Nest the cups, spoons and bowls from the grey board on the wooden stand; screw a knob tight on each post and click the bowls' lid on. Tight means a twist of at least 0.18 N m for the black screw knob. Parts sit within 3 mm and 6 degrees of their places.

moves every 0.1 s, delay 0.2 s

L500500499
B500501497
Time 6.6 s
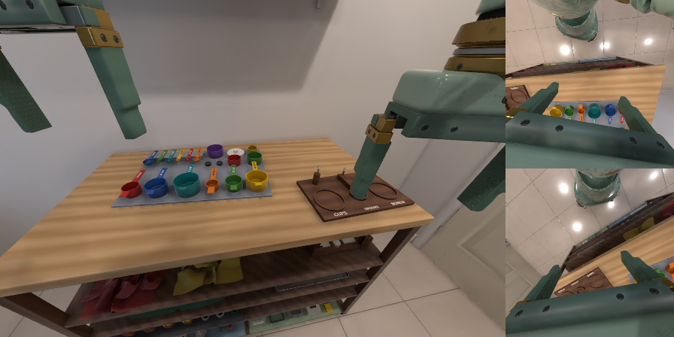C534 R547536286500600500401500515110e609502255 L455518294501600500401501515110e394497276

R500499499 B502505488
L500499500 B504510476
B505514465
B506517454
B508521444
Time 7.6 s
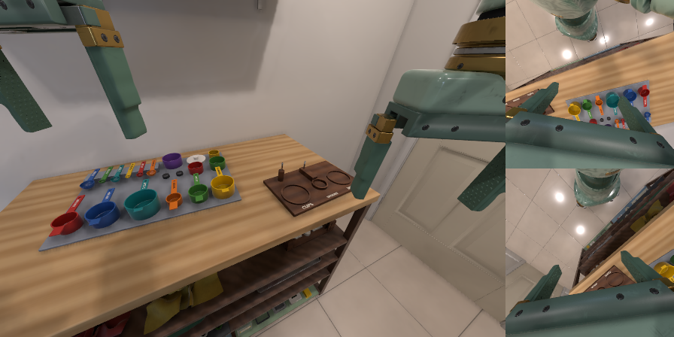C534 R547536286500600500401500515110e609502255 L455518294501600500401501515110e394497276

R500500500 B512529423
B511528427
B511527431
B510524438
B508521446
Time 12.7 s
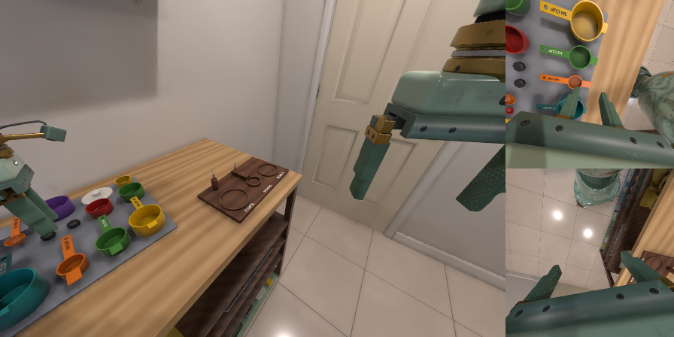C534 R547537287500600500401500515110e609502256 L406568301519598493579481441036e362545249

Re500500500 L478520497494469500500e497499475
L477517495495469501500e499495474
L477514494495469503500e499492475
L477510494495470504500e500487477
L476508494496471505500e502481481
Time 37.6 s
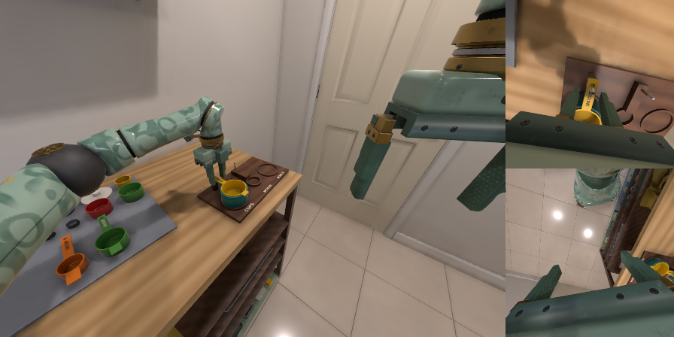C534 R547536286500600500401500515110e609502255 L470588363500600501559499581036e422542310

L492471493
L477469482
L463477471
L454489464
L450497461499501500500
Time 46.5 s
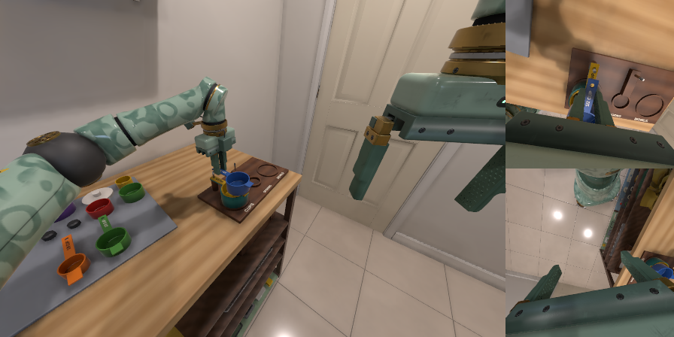C534 R547537286500600500401500515110e609502255 L474578361500600500559500581017e424537310

L491502506500499500500
L491502506
L495502504
L498502501
L500504499
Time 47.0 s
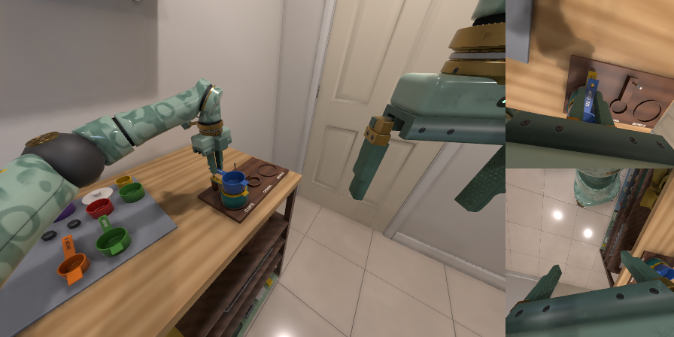C534 R547537286500600500401500515110e609502255 L471579364500600500558500581017e424538310

L500507499
L500508499
L500507500
L500504500
L500502499
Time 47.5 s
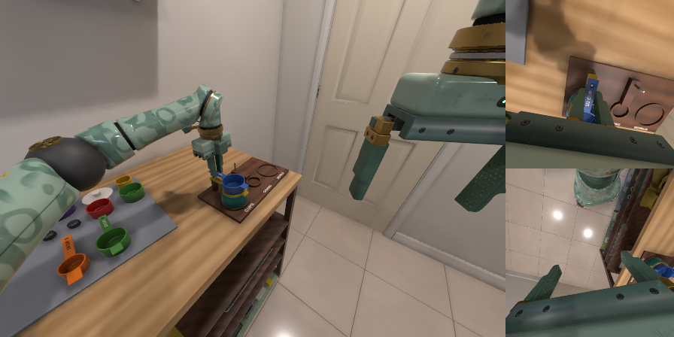C534 R547537286500600500401500515110e609502255 L470583364500600500558500581017e423540310

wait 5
L500499499
hold
hold
hold
L500500499
L500500498
L500502498
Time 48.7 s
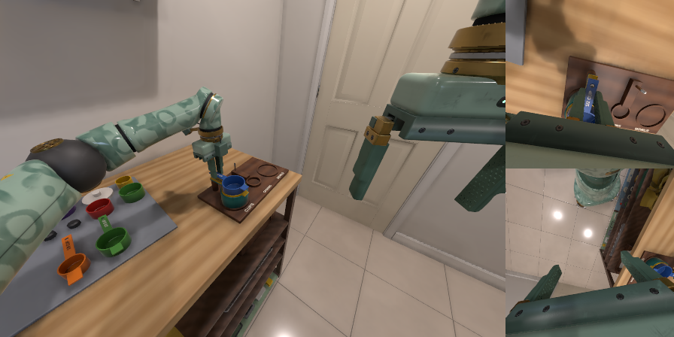C534 R547537286500600500401500515110e609502255 L470583364500600500558500581017e423540310

L500504499
L500504500
L500504500
L500506500
L500500500
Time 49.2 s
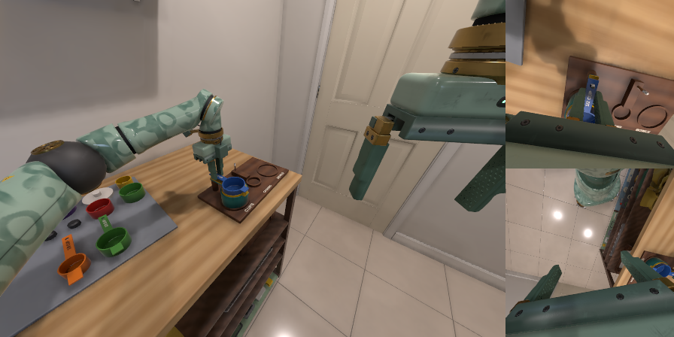C534 R547537286500600500401500515110e609502256 L470585364500600501558500581017e423541310

hold
hold
hold
hold
hold
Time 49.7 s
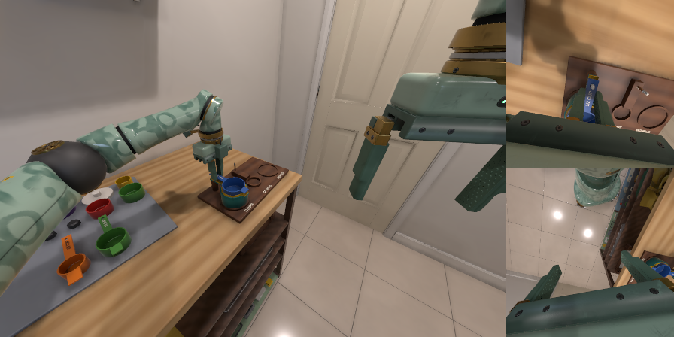C534 R547537286500600500401500515110e609502255 L471585364500600500558500581017e423541310

hold
L500498500
L500497500500501500500
L500499500
L500502499
L499503499
L499502500
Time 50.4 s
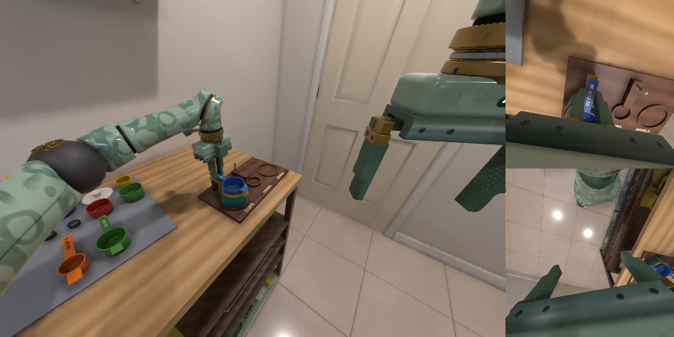C534 R547537286500600500401500515110e609502255 L471584364500600500559500581017e423541310

L500502500
L501503499
L500503499
L499502499
L500502499
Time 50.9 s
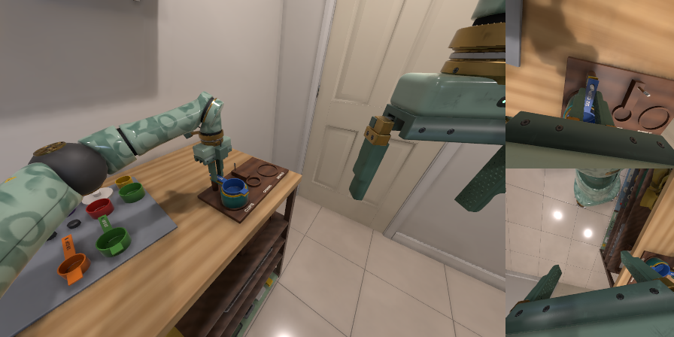C534 R547537286500600500401500515110e609502255 L471587364500600500559500581017e423542310

L500502499
L500502500
hold
hold
hold
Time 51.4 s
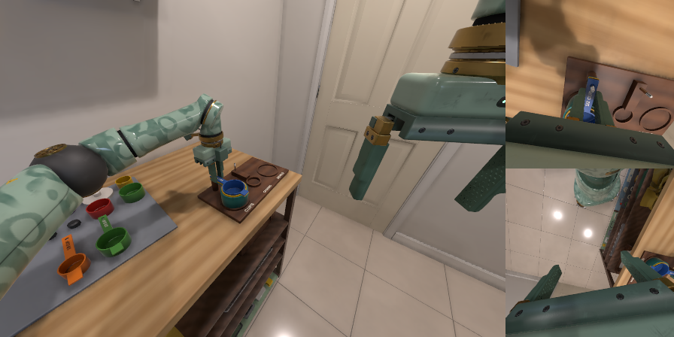C534 R547537286500600500401500515110e609502256 L470588364500600500559500581017e422543310

L500500499501500500519
hold
hold
L500499500500500501500
L500493500
L500482499
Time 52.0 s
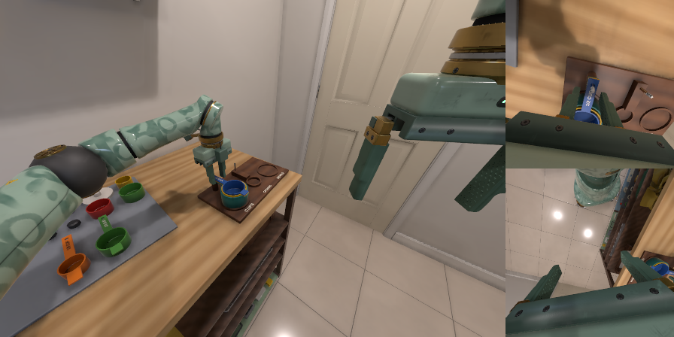C534 R547537286500600500401500515110e609502255 L470588364500600500559499581036e422543310

L492474495
L478471488
L464477481
L455489475499501499500
L450498472499502500500
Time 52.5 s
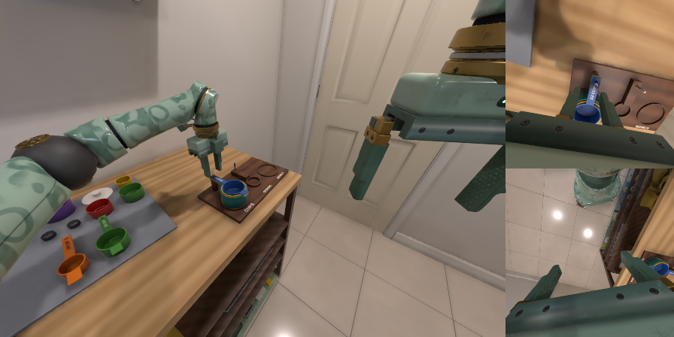C534 R547537286500600500401500515110e609502255 L464577360500600501559500581036e413536307

L448501471499503500500
L449501471499503500500
L449501471499503500500
L449501471499503500500
L448501472499503500500
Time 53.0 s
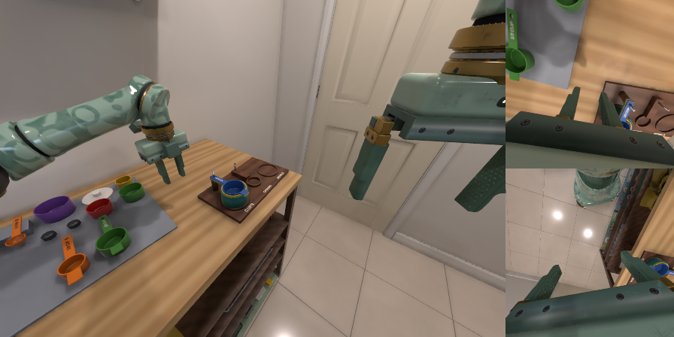C534 R547537286500600500401500515110e609502255 L438576346501600500562499578036e388538292

L449504472500503501500
L450510472500503501500
L456517475499503500500
L464521480499502500500
L472520484
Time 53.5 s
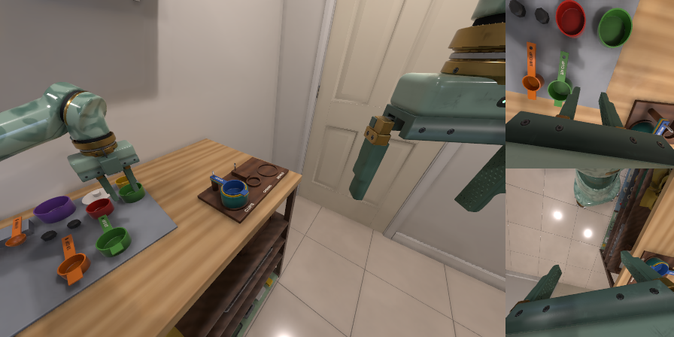C534 R547537286500600500401500515110e609502256 L414578333501600501566499575036e373540275

L480515489
L488509493
hold
L499501499
hold
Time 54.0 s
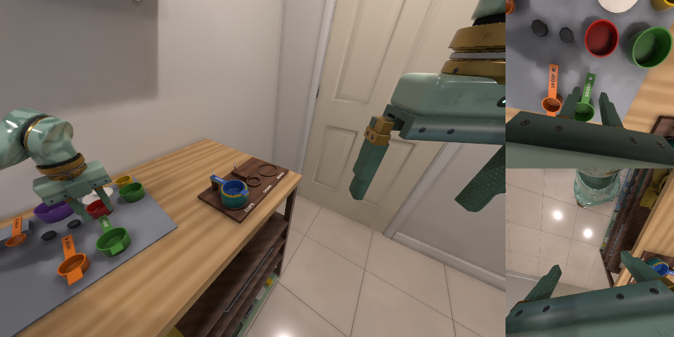C534 R547537286500600500401500515110e609502256 L400587326501600500568499574036e366543262

hold
hold
L501505499
L501510499
L501513499
L501513499
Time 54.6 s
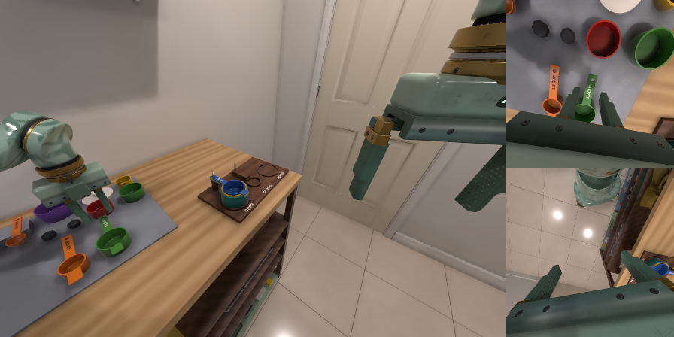C534 R547537286500600500401500515110e609502256 L400589326500600500567500574036e366544262

L500510499
L500507499
L500504499
hold
L500500500
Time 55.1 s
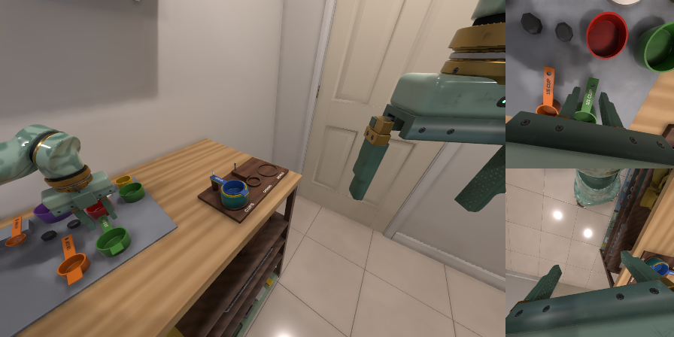C534 R547537286500600500401500515110e609502255 L400595325500600500568500574036e366545261

L500500500500499501464
hold
L500499499500500500500
hold
L500498500
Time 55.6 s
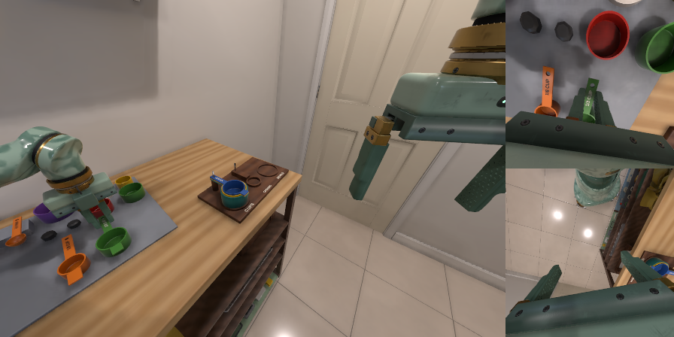C534 R547537286500600500401500515110e609502255 L400595325500600500567500574017e366545262

L500489500
L500479500
L500474499
L500474499
L500482500
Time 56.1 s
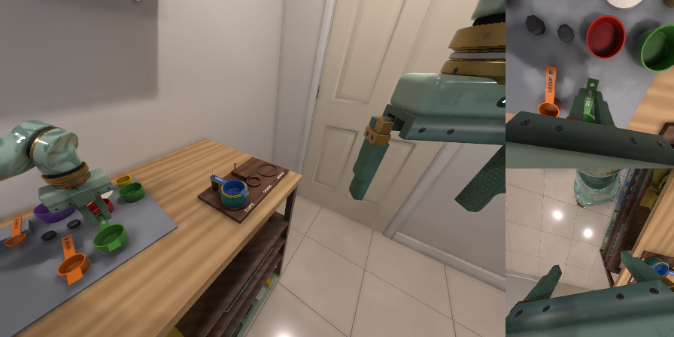C534 R547537286500600500401500515110e609502255 L400589325500600500567500574017e366544262

hold
hold
hold
hold
L510495504
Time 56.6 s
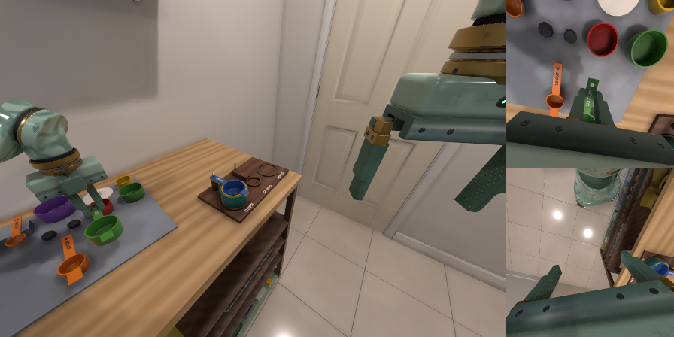C534 R547537286500600500401500515110e609502255 L400584325500600500567500574017e367543263

L522491510
L535487517501499500500
L545486521501498500500
L550488523500497500500
L553491525500496500500
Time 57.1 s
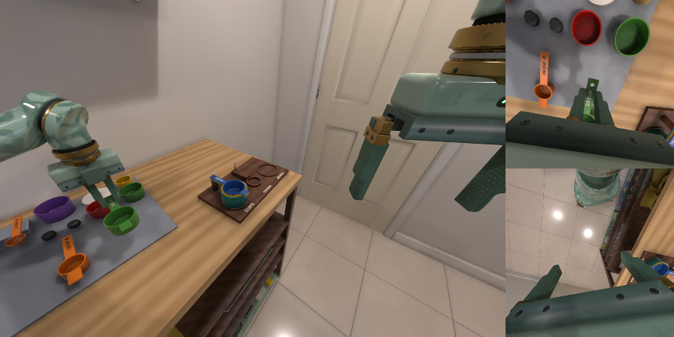C534 R547537286500600500401500515110e609502256 L414579332500600500566500575017e373541275

L553495526500495500500
L554498526501495499500
L553500525501496499500
L553500525501497499500
L554500525
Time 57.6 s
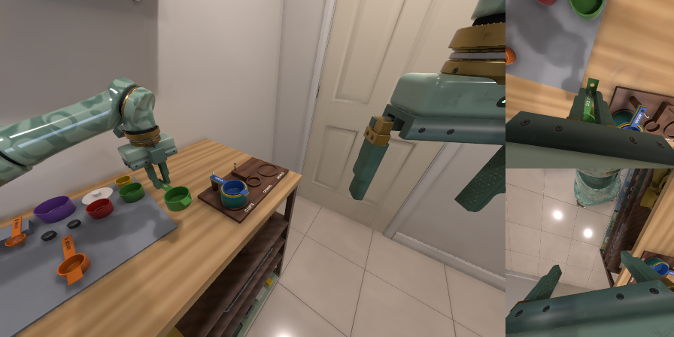C534 R547537286500600500401500515110e609502255 L439577344500600500560500580017e388539293

L553500525
L547500523
L540501519
L529502514
L520503510
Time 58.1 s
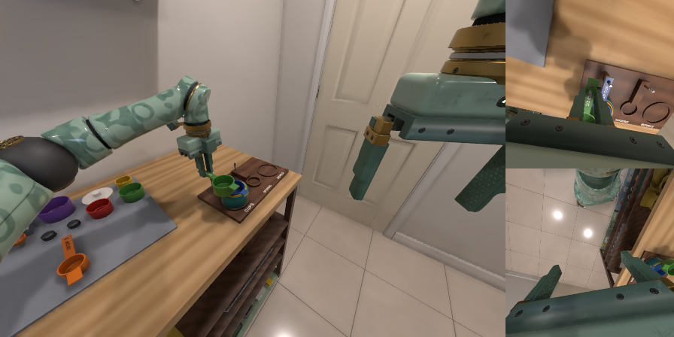C534 R547537286500600500401500515110e609502255 L467577357500600500558500581017e413538307

L510502506
L503500502500500500500
hold
hold
hold
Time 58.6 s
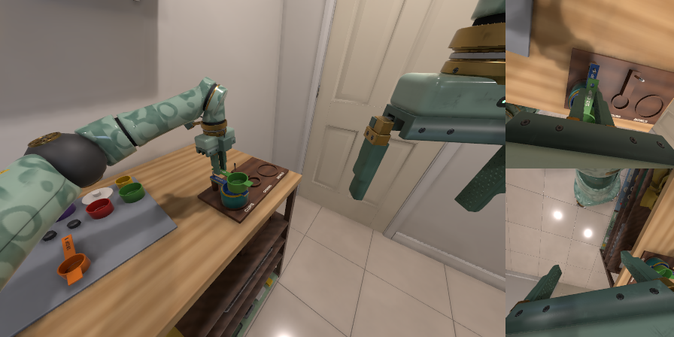C534 R547537286500600500401500515110e609502255 L474578361500600500558500581017e424538310

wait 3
L496500502
L493501504
L491502506
L492502505
L496502503
L498503501
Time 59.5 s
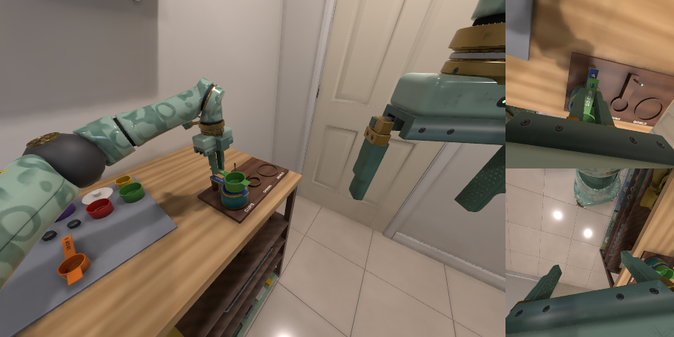C534 R547537286500600500401500515110e609502255 L471579363500600500558500581017e424538310

L500505500
L500506499
L500507499
L500507499
hold
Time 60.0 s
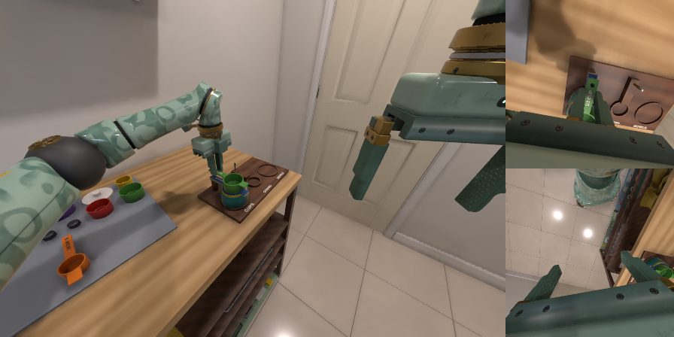C534 R547537286500600500401500515110e609502255 L471581364500600500558500581017e423540310

L500502500
hold
hold
hold
hold
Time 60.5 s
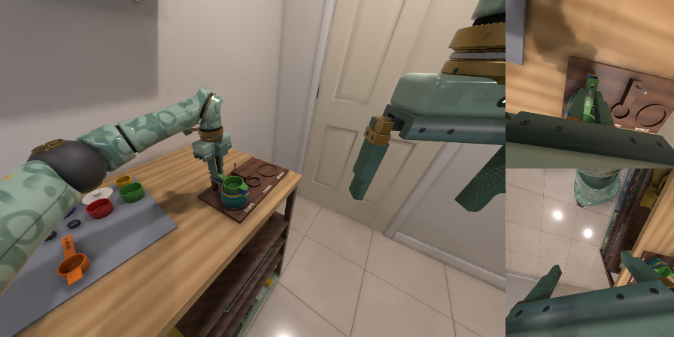C534 R547537286500600500401500515110e609502255 L471583364500600500558500581017e423541310

L499500499500501500500
L499501499
L500503499
L500504499
L500505500
L500505500
L500505499
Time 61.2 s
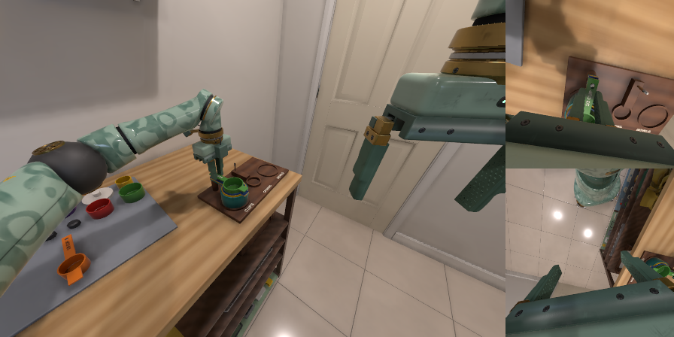C534 R547537286500600500401500515110e609502255 L470585364500600500559500581017e423542310

L500503499
hold
hold
L500501500500500500519
hold
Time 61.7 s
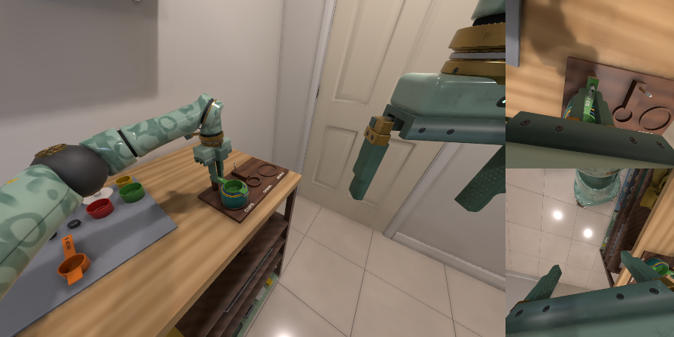C534 R547537286500600500401500515110e609502256 L470587364500600500559500581017e423543310

hold
hold
L500496499
L499487499
L496477496
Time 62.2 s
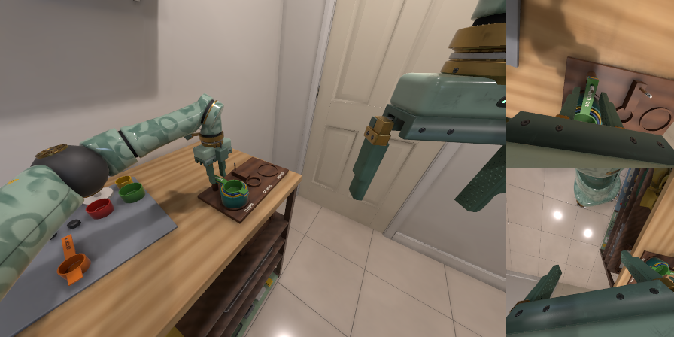C534 R547537286500600500401500515110e609502255 L471587364500600500559500581036e423543310

L484473486
L469477475
L458486467
L453496462
L452500461499501500500
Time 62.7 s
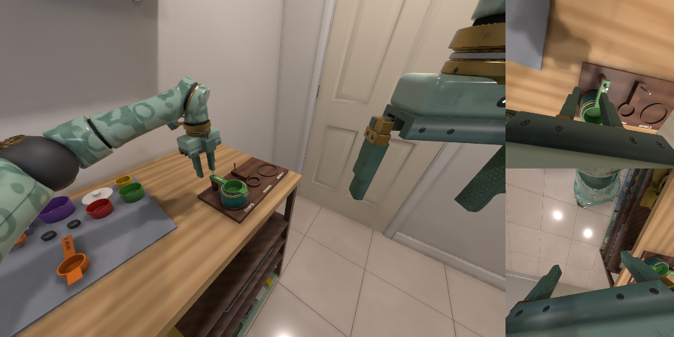C534 R547537286500600500401500515110e609502255 L459576355500600501559499581036e408538305

L451500460
L451500460499502500500
L452500461
L452500460499502501500
L452500461
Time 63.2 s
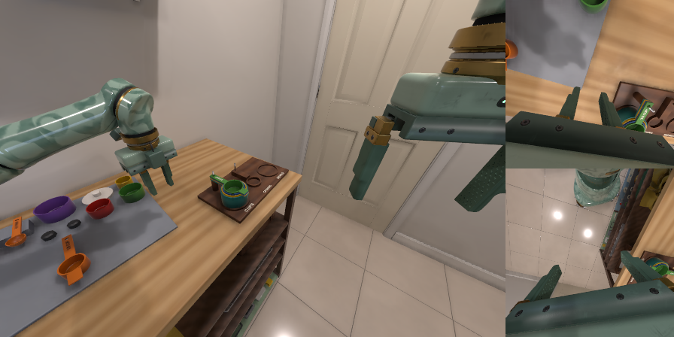C534 R547537286500600500401500515110e609502255 L436576337501600501561499579036e386539291

L452501461499502500500
L452501461
L452500461499502500500
L452500461
L453500461499502501500
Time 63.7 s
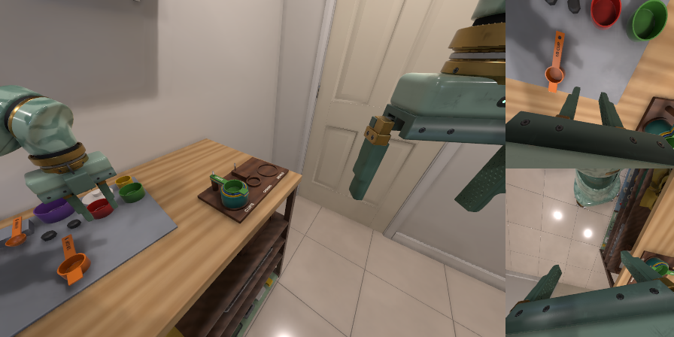C534 R547537286500600500401500515110e609502255 L408577314501600501563499577036e365542258

L452500461
L451500461499501501500
L452501462499502500500
L452500462e504503448
L452500462500501501500
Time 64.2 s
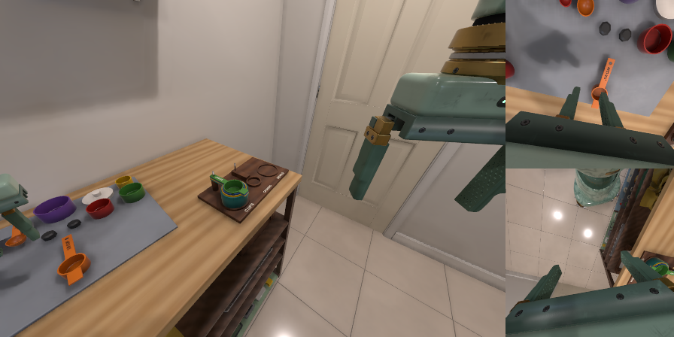C534 R547537286500600500401500515110e609502256 L385577296501600501565499576036e361545234

L452500461500502501500
L452501462
L453505463e512497466
L454509464500501501500
L460516468
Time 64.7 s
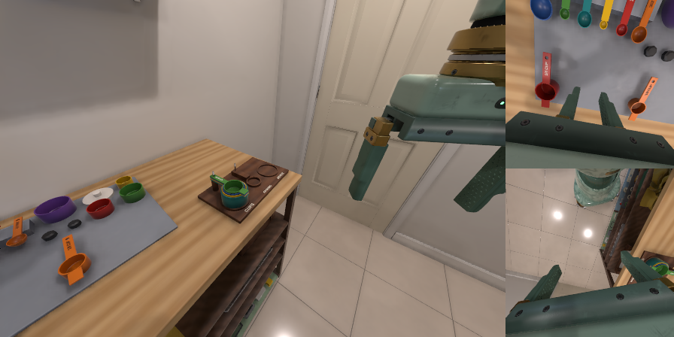C534 R547537287500600500401500515110e609502256 L356579274501600501567499574036e366544205

L467521474
L476518482
L484513488
L492507493
hold
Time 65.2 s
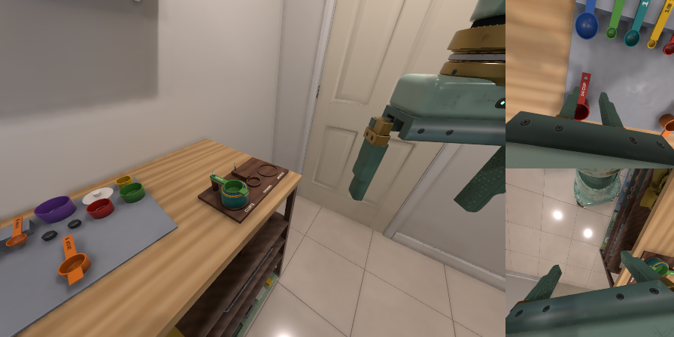C534 R547537287500600500401500515110e609502256 L341587262501600501568499573036e370546197

L499500499
hold
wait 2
L501507498e501507499
L502514496499499500500e502511497
L502516497
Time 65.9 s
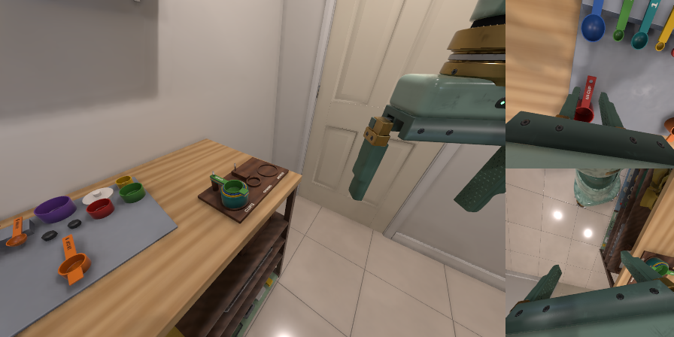C534 R547537287500600500401500515110e609502256 L340588261500600500568500573036e371547196

L501513499
L500508499
hold
hold
L500499500500500500464
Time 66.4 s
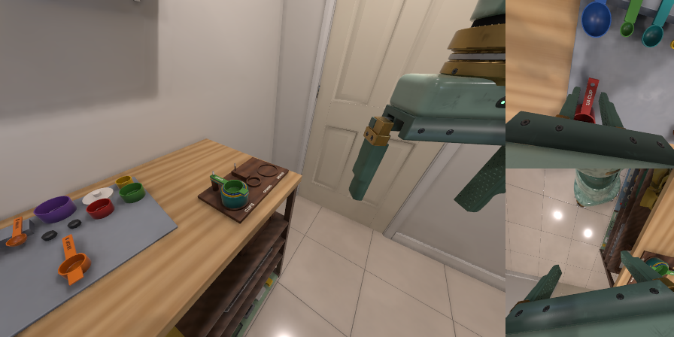C534 R547537287500600500401500515110e609502256 L341595260500600499567500574036e371550195

hold
L500500500
hold
L500498499
L500490499
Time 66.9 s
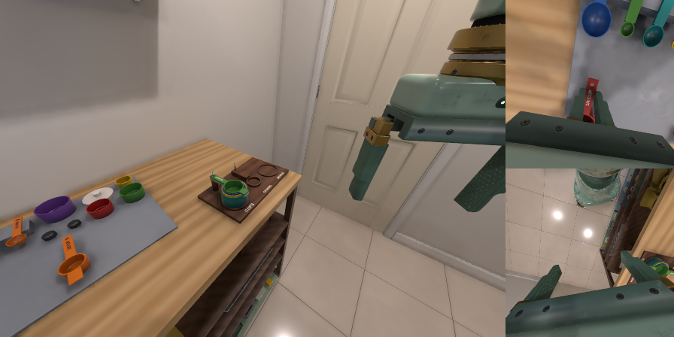C534 R547537287500600500401500515110e609502256 L341595260500600499567500574017e371550195

L500481500
L500475500
L501475500
L500483500
hold
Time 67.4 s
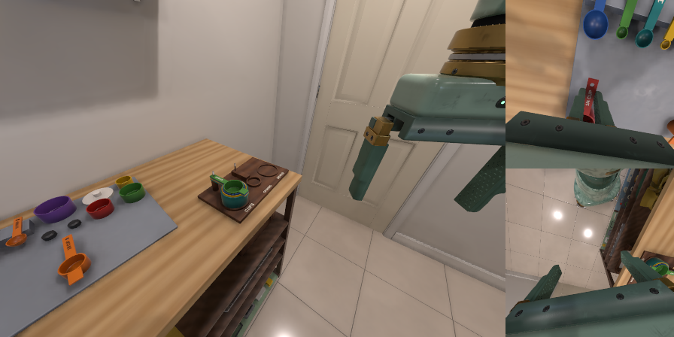C534 R547537287500600500401500515110e609502256 L341588260500600500567500574017e371546196

hold
hold
hold
L510495506e498504504
L521490515501500500500e496503508
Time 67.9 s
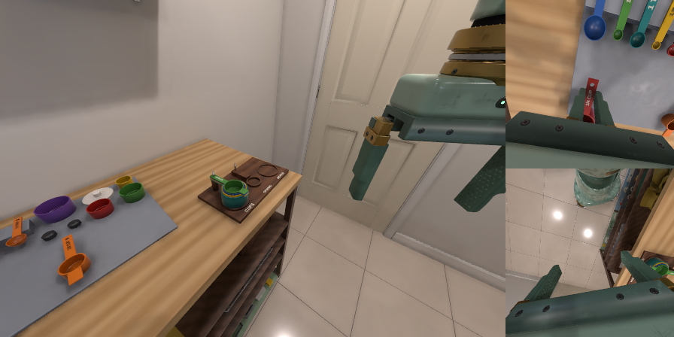C534 R547537287500600500401500515110e609502256 L341584260500600500567500574017e371543196

L532486524e493500514
L542484531
L547488534500499499500
L548493536500498499500
L549496537500498499500
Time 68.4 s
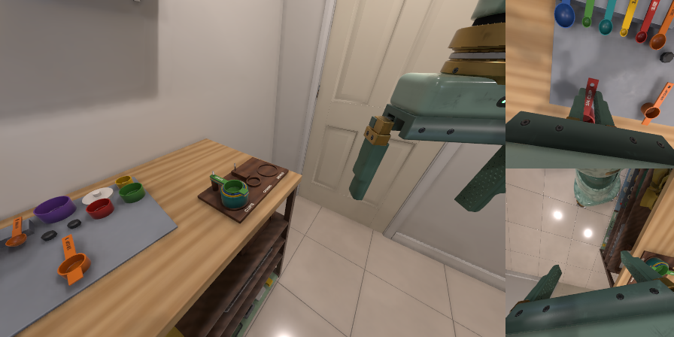C534 R547537286500600500401500515110e609502256 L356578272499600500567500574017e368544202

L550498538500498499500e488506548
L550500538e490507552
L550500537500498499500e493504553
L549499537
L549499537501498500500
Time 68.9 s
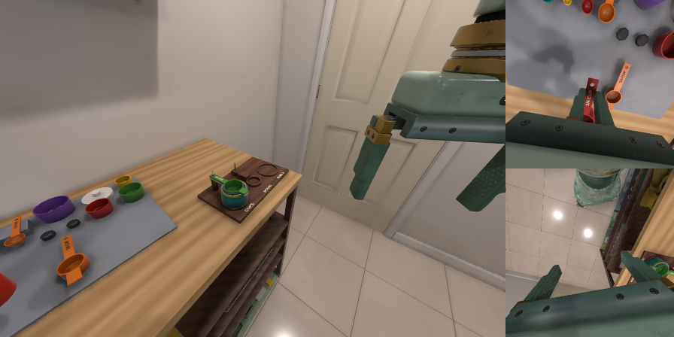C534 R547537286500600500401500515110e609502255 L385576294500600500564500577017e361545230

L550499538501498500500
L550499538500498499500
L550500538500498499500
L549500538501498499500
L550499538501498499500
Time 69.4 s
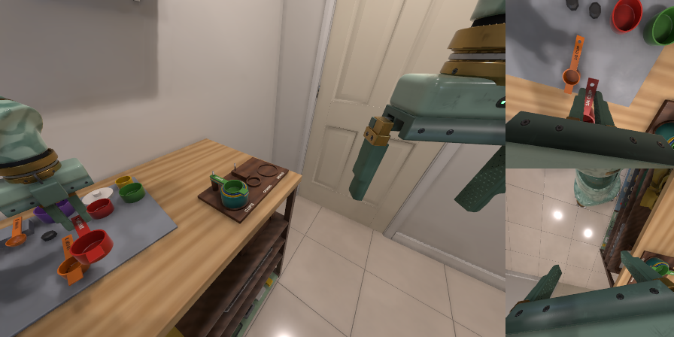C534 R547537286500600500401500515110e609502256 L412576314500600499561501579017e366542262

L551499539501498499500
L550499538e537493549
L550499538501498500500
L550499538
L550500538
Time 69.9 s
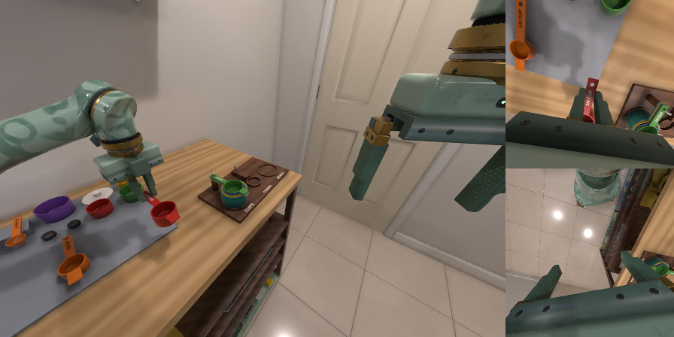C534 R547537286500600500401500515110e609502255 L436576332500600500559500581017e380539285

L550500539501500499500
L549500539
L544500534
L539500530
L528500522
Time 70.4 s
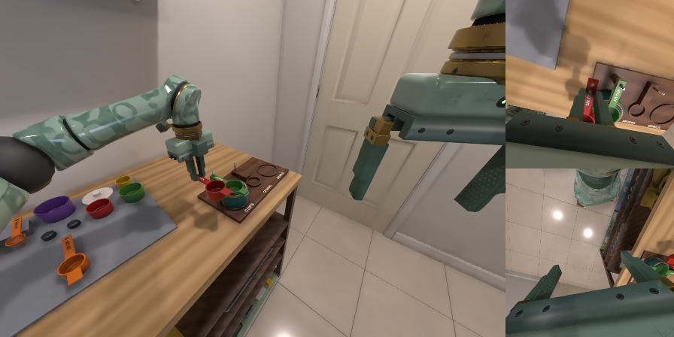C534 R547537286500600500401500515110e609502255 L463576352500600499558501581017e407537304

L519500516
L510500509
L504499503
hold
hold
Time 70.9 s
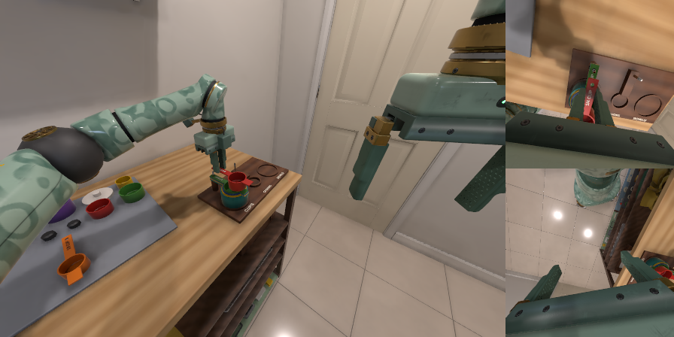C534 R547537286500600500401500515110e609502255 L474576361500600500558500581017e425535310

hold
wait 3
L496501502
L492502504
L491503505
L492503505
